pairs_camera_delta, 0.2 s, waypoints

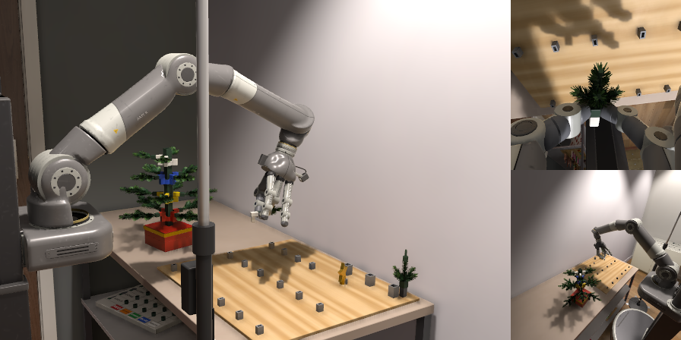R 18 117 1710, -37 93 -4, 38 12 -92, 5, tips 0 -16 175, 30 102 174, 0 12 177, -30 95 176. Base. Camera 1436, 1 -98 -21

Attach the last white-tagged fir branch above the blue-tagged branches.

position x=-29 y=-30 z=+30 rotation rx=+0.2 ry=+2.8 rz=+1.0 grip=-5 thumb thumb_x=+0 thumb_y=+20 thumb_z=-9 index index_x=+0 index_y=+6 index_z=-4 middle middle_x=+0 middle_y=-29 middle_z=-15 ring ring_x=+0 ring_y=+0 ring_z=+0 | base forward=+0 left=+0 turn_left=+0.0
